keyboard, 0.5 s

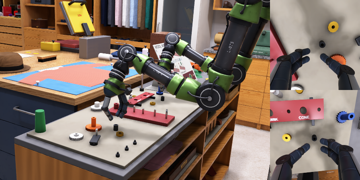R 165 398 1501, 3 100 5, 47 -5 88, 26, tips 0 -22 146, 12 21 147, -12 21 147. L -58 418 1125, 5 100 4, -73 7 -68, 25, tips 0 22 145, 12 -21 146, -12 -21 146. Base. Camera 480, 1 27 96, 100 -5 0

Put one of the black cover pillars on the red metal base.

L> d2 f4 s18 e6
